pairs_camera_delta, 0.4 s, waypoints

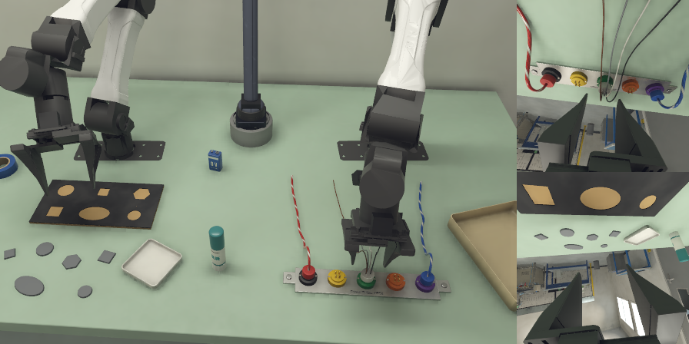R -334 25 843, 18 98 -10, 97 -16 19, 75. L 184 145 792, -3 95 30, 99 6 -10, 50. Camera 699, 0 -74 -67

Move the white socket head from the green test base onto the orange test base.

L: position x=+1 y=+22 z=+15 rotation rx=+0.0 ry=-0.4 rz=-0.3 grip=-10
